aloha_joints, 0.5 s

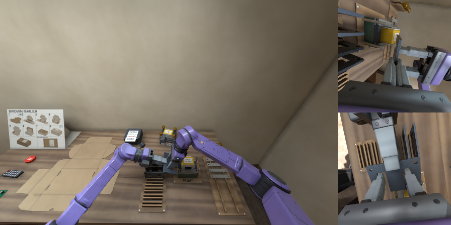R joints 53 37 126 105 38 107 -58, 500 -80 1000, 7 35 -94, 98 -17 1, 47. L joints 40 22 135 83 82 80 -4, 506 -47 1002, -16 -92 -34, -6 -34 94, 6. Torso joints 828. Base. Camera 138 -14 1564, 82 -13 -56, -16 -99 0
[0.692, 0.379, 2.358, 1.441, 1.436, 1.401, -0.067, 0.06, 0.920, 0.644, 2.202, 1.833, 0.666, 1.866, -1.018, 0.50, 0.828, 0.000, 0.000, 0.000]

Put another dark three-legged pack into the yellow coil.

[0.687, 0.382, 2.361, 1.450, 1.434, 1.395, -0.056, 0.23, 0.920, 0.643, 2.200, 1.834, 0.665, 1.864, -1.016, 0.00, 0.829, 0.000, 0.000, 0.000]
